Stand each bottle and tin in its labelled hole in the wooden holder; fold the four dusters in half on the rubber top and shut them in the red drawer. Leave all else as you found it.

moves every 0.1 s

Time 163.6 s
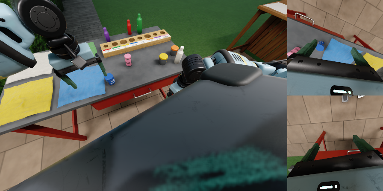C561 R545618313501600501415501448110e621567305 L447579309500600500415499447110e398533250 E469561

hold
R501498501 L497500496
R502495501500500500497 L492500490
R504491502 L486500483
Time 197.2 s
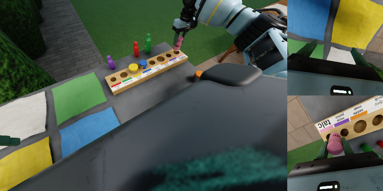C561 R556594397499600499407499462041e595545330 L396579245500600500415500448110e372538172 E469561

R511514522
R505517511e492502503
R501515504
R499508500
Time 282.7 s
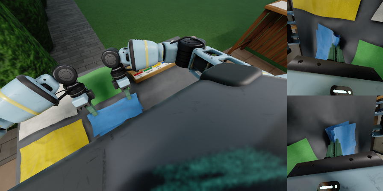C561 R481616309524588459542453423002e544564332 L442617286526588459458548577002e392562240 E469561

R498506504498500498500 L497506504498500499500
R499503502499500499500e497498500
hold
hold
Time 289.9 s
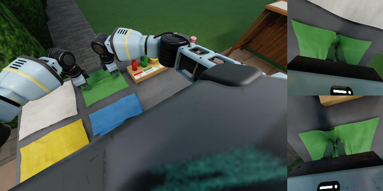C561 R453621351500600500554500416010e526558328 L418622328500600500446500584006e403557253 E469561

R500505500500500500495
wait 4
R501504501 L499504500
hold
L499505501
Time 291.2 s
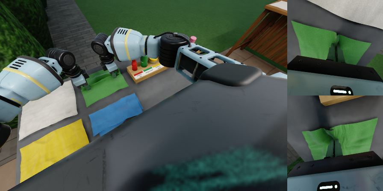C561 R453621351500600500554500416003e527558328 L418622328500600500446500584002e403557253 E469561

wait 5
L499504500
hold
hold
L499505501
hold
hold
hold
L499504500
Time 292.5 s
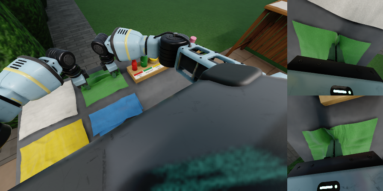C561 R453621351500600500554501416003e527558328 L418622328500600500446500584002e403557253 E469561

hold
hold
L499505501
hold
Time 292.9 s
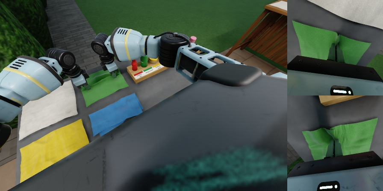C561 R453621351500600500554501416003e527558328 L418622328500600500446500584002e403557253 E469561

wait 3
L499504500
hold
hold
L499505501
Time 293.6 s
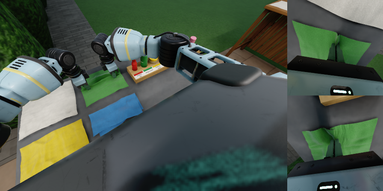C561 R453621351500600500554500416003e527558328 L418622328500600500446500584002e403557253 E469561

hold
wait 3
L499504500
hold
hold
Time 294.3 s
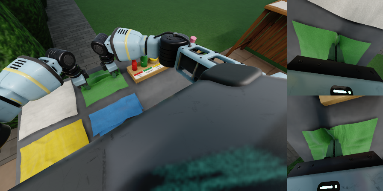C561 R453621351500600500554500416003e527558328 L418622328500600500446500584002e403557253 E469561

L499505501
hold
hold
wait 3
R501501501 L499500500
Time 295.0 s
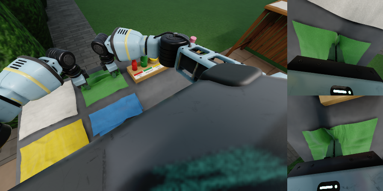C561 R453621351500600500554500416003e527558328 L418622328500600500446500584002e403557253 E469561

R501496501 L499495500
R500488501 L499488500
R500481500 L500481500
R500478500 L499478500
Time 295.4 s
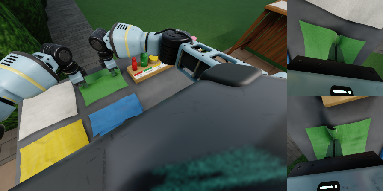C561 R453615351500600500554500416003e527555329 L418616328500600501446499584002e402555252 E469561

R499476502 L499477501
R498476504 L498476503
R497477505 L497476505
R496478507 L496477507
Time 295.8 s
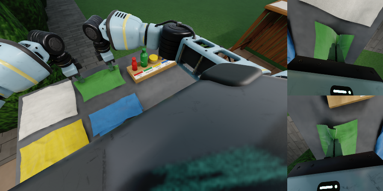C561 R452605353500600500554500416003e526550329 L417605330500600500446500584002e402550253 E469561

R495478509 L495477508
R495478509 L494478509
R494478509 L494479509
R495482509 L495482508
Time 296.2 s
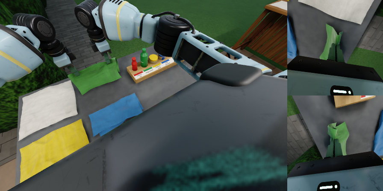C561 R450595357500600500554500416003e522545328 L415595333500600500446500584002e405545256 E469561

R496485508 L496485507
R497489506 L497490505
R498492504 L498492504
hold
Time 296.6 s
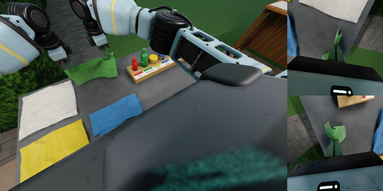C561 R449590359500600500554500416003e518542326 L414591336500600501446500584002e409541258 E469561

hold
R500501500
hold
hold
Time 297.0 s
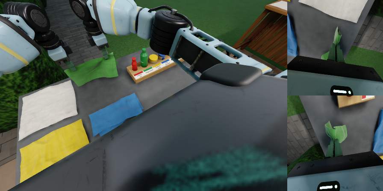C561 R449590359500600500554500416003e518541326 L414591336500600500446500584002e409541258 E469561

R500500500
hold
hold
hold
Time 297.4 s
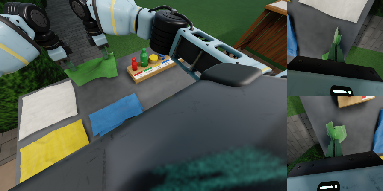C561 R449590359500600500554500416003e518541326 L414591336500600500446500584002e409541258 E469561

hold
hold
hold
hold
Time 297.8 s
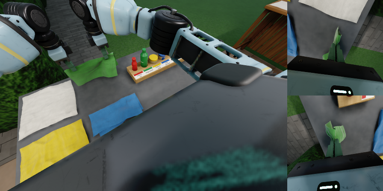C561 R449590359500600500554500416003e518541326 L414591336500600500446500584002e409541258 E469561

hold
hold
hold
hold
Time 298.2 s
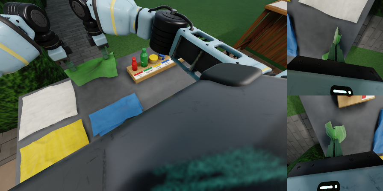C561 R449590359500600500554500416003e518541326 L414591336500600500446500584002e409541258 E469561

hold
hold
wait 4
R500497500 L499496500
R500493500 L499493500
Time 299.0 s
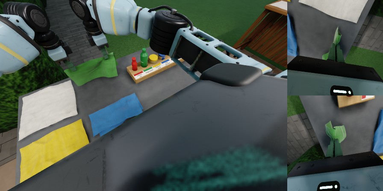C561 R449590359500600500554500416003e518541326 L413591336500600500446500584002e409541258 E469561

R500489500 L500489500e501490501
R500488500 L500488500
R500489500 L500489500
R500493500 L500494499
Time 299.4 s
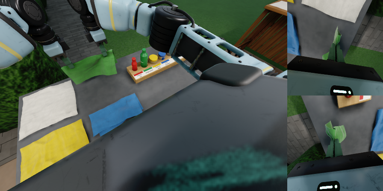C561 R449585359500600500554500416003e518539325 L413586336500600500446500584002e409538258 E469561

R500496500 L500496500
hold
hold
hold
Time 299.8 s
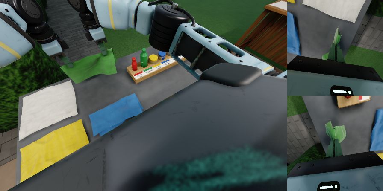C561 R449584359500600500554500416003e518538325 L413585336500600500446500584002e409537258 E469561

hold
hold
hold
hold
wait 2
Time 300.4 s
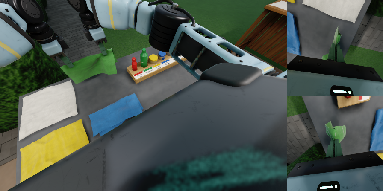C561 R449584359500600500554500416003e518538325 L413585336500600500446500584002e409537258 E469561

hold
hold
hold
hold
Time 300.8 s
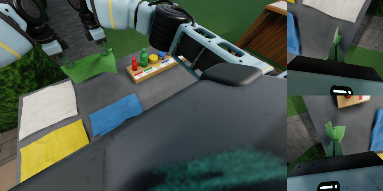C561 R449584359500600500554500416003e518538325 L413585336500600500446500584002e409537258 E469561

hold
hold
hold
hold
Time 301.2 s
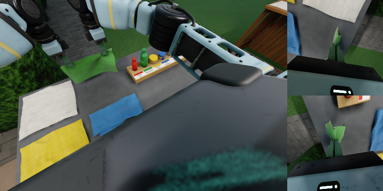C561 R449584359500600500554500416003e518538325 L413585336500600500446500584002e409537258 E469561

hold
hold
hold
hold
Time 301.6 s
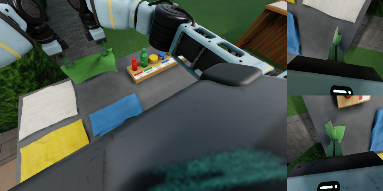C561 R449584359500600500554500416003e518538325 L413585336500600500446500584002e409537258 E469561

hold
hold
hold
hold
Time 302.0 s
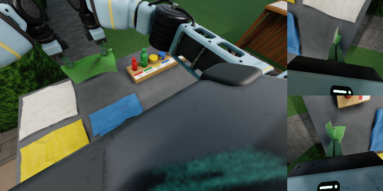C561 R449584359500600500554500416003e518538325 L413585336500600500446500584002e409537258 E469561

hold
hold
R499500502502500501500 L499500501501500501500
R498501503504500502500e507498504 L498500503504500502500
R498502505507500504500 L497501505507500504500
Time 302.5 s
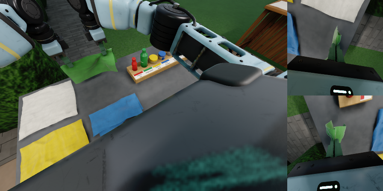C561 R448584359498600503554503416003e519538326 L413585336498600503446496584002e408537258 E469561

R497501506509500505500 L496501506509500505500
R496500507510500506500 L495500508510500506500
R495501508511500507500 L494501508511500507500
R495501509511500507500 L495501508511500507500
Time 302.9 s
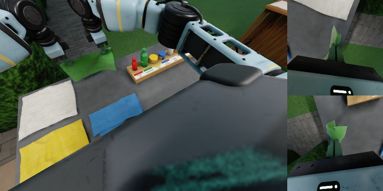C561 R447584362491598516553518417003e526539330 L411585339491598516447482583002e402538254 E469561

R495502508511500507500 L495501508511500507500
R496503507511500507500 L495502508512499507500
R497503506511500507500 L496503506512499507500e489501490
R498505503511500507500 L498505503511500507500
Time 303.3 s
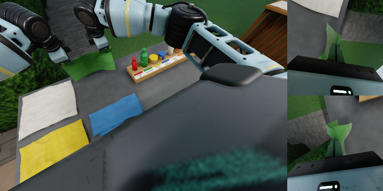C561 R444586366479592534550540423003e532541332 L409586343479591534450460576002e398540250 E469561

R501508500511500506500 L500507499511500507500
R505513493508500504500 L504513492508500505500
R508514487505500503500 L507513487505500503500
R510514484e514505504 L509514484
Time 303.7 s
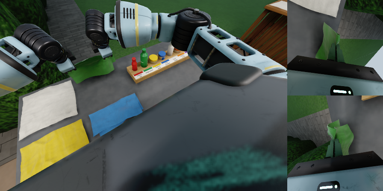C561 R446591363473585546546553429003e538545334 L411591340472584546454446571002e393543245 E469561

R511513483501500501500e512503503 L510512483501500501500
R511511482 L511511482
R512510481 L512510481
R512512480 L511512481
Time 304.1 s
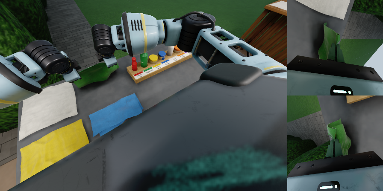C561 R451596355472584547546555430003e543547335 L416596332471584547454445570002e390546241 E469561

R512511481 L511511481e495502494
R511513482 L511512482
R510514484 L510513483
R510515484 L509515484
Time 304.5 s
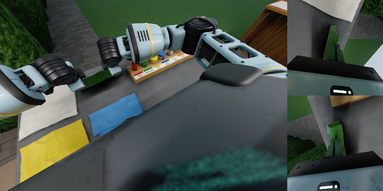C561 R455600348472584547546555430003e547550336 L420600325471584547454445570002e388548238 E469561

R510516484 L509517484
R510517485 L509517485
R509517486 L509517485
R509518486e503507499 L509518486
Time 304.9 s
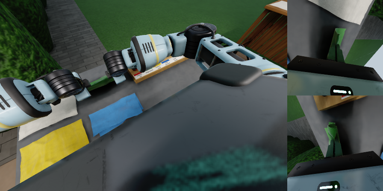C561 R460609341472584547546555430003e550554336 L425609317471584547454445570002e387552236 E469561

R508518487 L508518487
R507517489 L506516489
R505514492 L504514492
R504510494 L503511494
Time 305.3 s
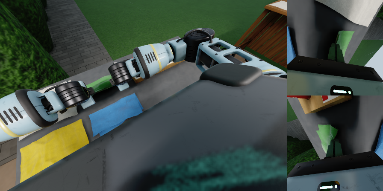C561 R463615336472584547546555430003e551558335 L427615313472584547454445570002e387557235 E469561

R503507495 L502507496
R501504498 L501504497
hold
L500500500
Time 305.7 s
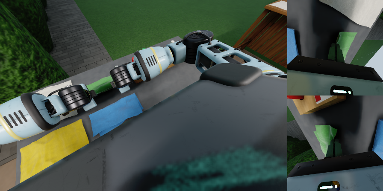C561 R463618335472584547546555430003e551559335 L428618311472584547454445570002e387558235 E469561

hold
R500500500500500500524 L500500500500500500524
hold
hold
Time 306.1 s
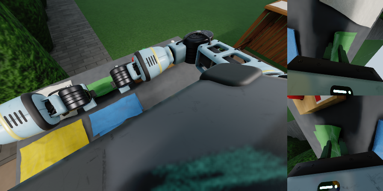C561 R463618335472584547546555430027e551559335 L428618311472584547454445570026e387558235 E469561

hold
R501499500 L500499500
R502494498 L502494498
R503488495 L503488495
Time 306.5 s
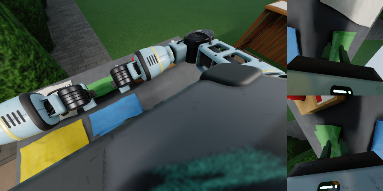C561 R464616334472584547546555430027e551559335 L429616310471584547454445570026e387558235 E469561

R505480491 L505480491e497487500
R506476491498500499504 L505476491498500499505
R501479499494500496500 L500478499494500497500
R495485509490500493506 L494485509490501494509
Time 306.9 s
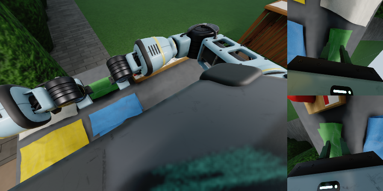C561 R465607333475587541548548427036e552554336 L429607309474587541453451573036e385552235 E469561

R491491515488501492500 L490491516487501492500
R490495517487501492504 L489495519487501492505
R489495517487501492500 L489495519487501492500
R490495517487501493505 L489495519487501493504
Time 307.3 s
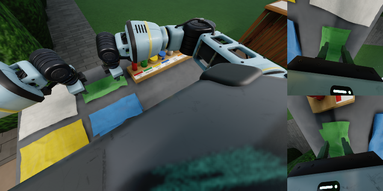C561 R461605339486596525551529419040e546550335 L425605316485596525449471581041e388548239 E469561

R490496517488501493500e480491497 L488495519488500493500
R489496517488500493503e476493495 L488496519488500493504
R490495515489500494500 L490496516489501494500
R493496513491501495500 L492496513491501494500
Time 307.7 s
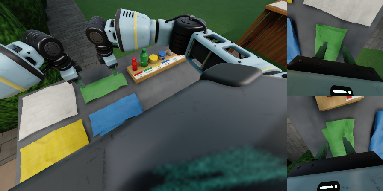C561 R457602346497600505553506415048e536548333 L420602324496600506448493585049e395547247 E469561

R495498510494501496500 L494498509493500496500
R496498506496500497500 L495499506496500498500
R498499503 L497499503498500499500
R500499501500500500503 L499499501
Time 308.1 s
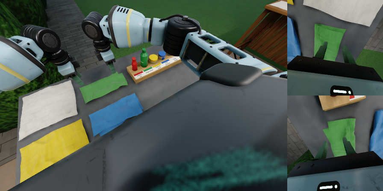C561 R455602348501600500553499415048e530547331 L418602327500600500448501585049e400546251 E469561

hold
hold
hold
hold
R500505500500501500495 L501504501500500500495
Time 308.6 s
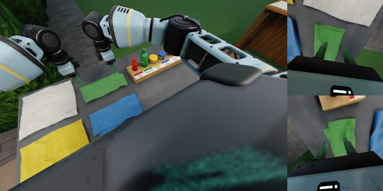C561 R455602348500600500552500415050e531547332 L418602327500600500448500585049e400546251 E469561

R501510499500502500484 L502510501500501500485
R503515498500502500500 L502516501500502500500
R504517498500502500487 L502519501500502500487
R504521498500503500500 L504522500500502500500
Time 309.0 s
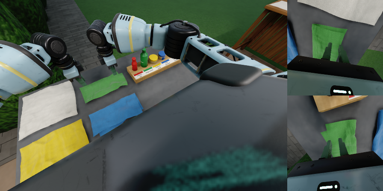C561 R456608348500600500550500413023e532551332 L419608327500600500450500586022e401549252 E469561

R503523498500503500500 L504524500501502500500e502509501
R502521498 L503522501501502500500
R501518498 L502518501
R501513499 L501513500
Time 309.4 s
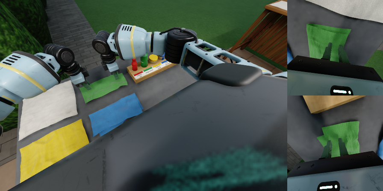C561 R458618347500600500548500412022e533555331 L421618327500600500452500588022e402554252 E469561

R500509500500500500497 L499509500500500500497
R500504500
L500502500
hold
hold
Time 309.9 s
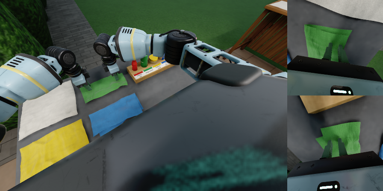C561 R458619347500600500548500412019e533557331 L420620327500600500452500588019e403555252 E469561

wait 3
R500501501
L500501500
R500502500 L500502500
hold
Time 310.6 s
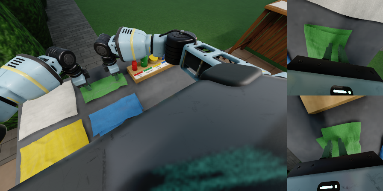C561 R458620347500600500548500412019e533557331 L420620327500600500452500588019e403555252 E469561

R500502499 L500501500
L500501500
R500501500 L500502500
R499501501
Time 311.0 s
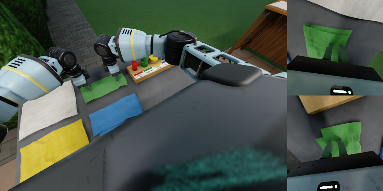C561 R458620347500600500548500412019e533557331 L420621327500600500452500588019e403555252 E469561

R498502501 L499501500
R497501502500499500500 L498501500500499500500
R495501503500498500500 L497502500500498500500
R494501503500497500500 L496502500500497500500
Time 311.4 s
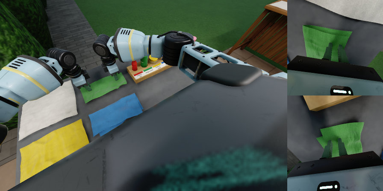C561 R456621348501600500549500413019e531557330 L419622327500600500450500587019e403556252 E469561

R494501503500497500500 L495502500500497500500
R493501504500497501500 L495502499500497500500
R493501505500497501500 L495501499500497500500
R493501504500497500500 L495501499499497500500
